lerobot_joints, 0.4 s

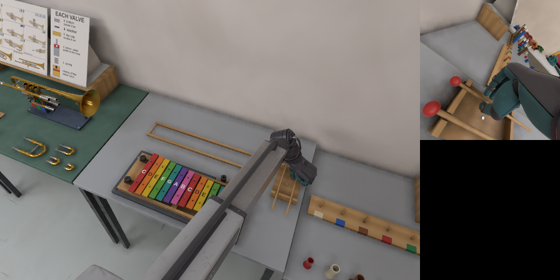R joints -11 74 292 -38 -73 93, 827 39 30, -1 0 -100, 32 -95 -1, 11, tips 15 18 122, 21 44 115, 5 43 114, -8 26 70, -18 29 63. Torso joints 701. Base. Camera 130 -120 1000, 48 44 -76, 68 -73 1
{"j1.pos": -10.7, "j2.pos": 74.2, "j3.pos": 291.8, "j4.pos": -38.1, "j5.pos": -73.2, "j6.pos": 93.1, "grip.pos": 11, "thumb_x.pos": 14.9, "thumb_y.pos": 17.9, "thumb_z.pos": 121.8, "index_x.pos": 20.6, "index_y.pos": 43.6, "index_z.pos": 115.2, "middle_x.pos": 4.7, "middle_y.pos": 43.5, "middle_z.pos": 113.8, "ring_x.pos": -7.9, "ring_y.pos": 26.5, "ring_z.pos": 70.0, "little_x.pos": -17.5, "little_y.pos": 28.9, "little_z.pos": 63.2, "t1.pos": 701.0, "forward.pos": 0.0, "left.pos": 0.0, "turn_left.pos": 0.0}

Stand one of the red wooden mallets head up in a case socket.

{"j1.pos": -11.0, "j2.pos": 73.9, "j3.pos": 292.7, "j4.pos": -38.1, "j5.pos": -73.1, "j6.pos": 93.5, "grip.pos": 12, "thumb_x.pos": 14.8, "thumb_y.pos": 18.1, "thumb_z.pos": 121.8, "index_x.pos": 20.7, "index_y.pos": 44.2, "index_z.pos": 115.8, "middle_x.pos": 4.7, "middle_y.pos": 44.0, "middle_z.pos": 114.5, "ring_x.pos": -8.2, "ring_y.pos": 26.5, "ring_z.pos": 68.9, "little_x.pos": -16.9, "little_y.pos": 29.8, "little_z.pos": 64.8, "t1.pos": 701.1, "forward.pos": -0.1, "left.pos": -0.2, "turn_left.pos": 0.0}
